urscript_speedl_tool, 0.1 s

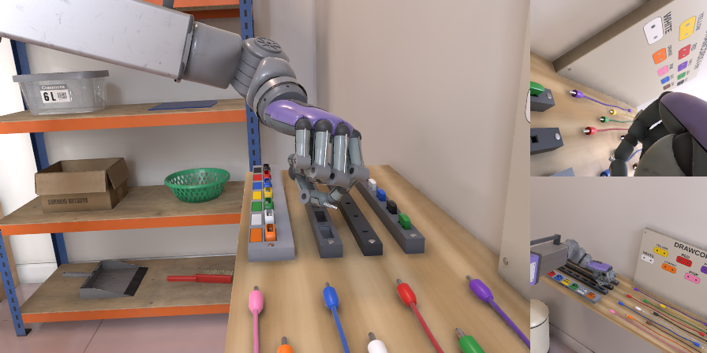R 58 155 402, -6 87 -48, 59 -36 -72, 0, tips 18 40 104, 20 53 102, 7 34 79, -8 29 71, -17 31 64. Base. Camera 212, -1 28 96, 100 5 0

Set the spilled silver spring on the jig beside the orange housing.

speedl(in_tool([-0.015, -0.005, 0.002, -0.42, -0.20, -0.47]), a=5)
rq_move(255)
set_thumb([0.000, 0.000, 0.000])
set_index([0.000, 0.000, 0.000])
set_middle([0.000, 0.000, 0.000])
set_ring([0.000, 0.000, 0.000])
set_little([0.000, 0.000, 0.000])
set_base([0.000, 0.000, 0.00])
